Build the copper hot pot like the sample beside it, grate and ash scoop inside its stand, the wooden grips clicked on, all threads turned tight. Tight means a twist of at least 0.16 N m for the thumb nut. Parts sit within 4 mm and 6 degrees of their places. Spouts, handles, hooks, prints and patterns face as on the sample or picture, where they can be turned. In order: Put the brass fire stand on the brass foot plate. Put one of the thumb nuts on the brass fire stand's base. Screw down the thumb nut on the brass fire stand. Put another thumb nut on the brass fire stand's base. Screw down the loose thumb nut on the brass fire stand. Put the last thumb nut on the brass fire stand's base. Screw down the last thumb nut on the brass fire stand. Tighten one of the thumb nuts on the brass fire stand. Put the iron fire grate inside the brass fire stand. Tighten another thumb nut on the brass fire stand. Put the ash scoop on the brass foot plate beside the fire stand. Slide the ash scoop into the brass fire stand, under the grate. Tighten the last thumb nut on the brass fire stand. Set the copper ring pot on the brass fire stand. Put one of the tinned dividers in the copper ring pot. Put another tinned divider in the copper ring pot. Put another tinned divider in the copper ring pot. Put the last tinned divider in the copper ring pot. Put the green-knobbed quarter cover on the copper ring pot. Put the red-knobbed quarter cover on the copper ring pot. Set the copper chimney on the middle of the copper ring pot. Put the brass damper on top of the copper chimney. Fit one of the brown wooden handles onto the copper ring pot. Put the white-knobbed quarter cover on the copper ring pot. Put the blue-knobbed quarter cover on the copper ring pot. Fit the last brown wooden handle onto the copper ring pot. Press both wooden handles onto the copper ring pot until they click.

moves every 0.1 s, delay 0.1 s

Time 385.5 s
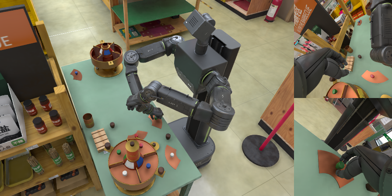C548 R524789472500600500594500534025t513521604i520559605m505558605r491534555l482533550e485713525 L493717431500600500594500465011t512472604i520449605m506449605r491466556l481466549e582678390

Rt500504500i500496500m500496500
Rt500504500i500496500m500496500
Rt500499500i500501500m500496500
Rt500502500i500499500m500499500
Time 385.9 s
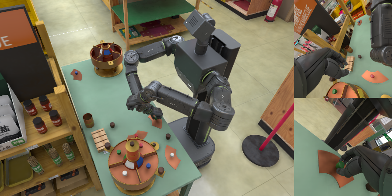C548 R524789472500600500594500534017t513525605i520555606m505553605r491534556l482533550e485713525 L493717431500600500594500465011t512472604i520449605m506449605r491466556l481466549e582678390

Rt501507498i500497499m500499499r500500499l500500499
Rt501510497i500496499m500498499r500500497l500500498
Rt500507498m500498499
Rt500507498i499496499m500497499l501500498
Rt500506498r500500498l501501498
Rr500500498
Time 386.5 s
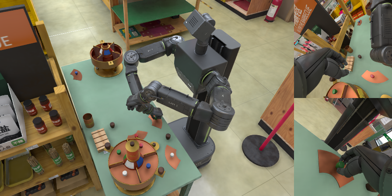C548 R524789472500600500594500534015t513526604i520555605m505553605r491534552l483533547e485713525 L493717431500600500594500465011t512472604i520449605m506449605r491466556l481466549e582678390

Rr500500498l500500498
hold
Rr500501498l500500498
R500495502
R500488502500501500500e499491501
R497479506500505500500e495483509
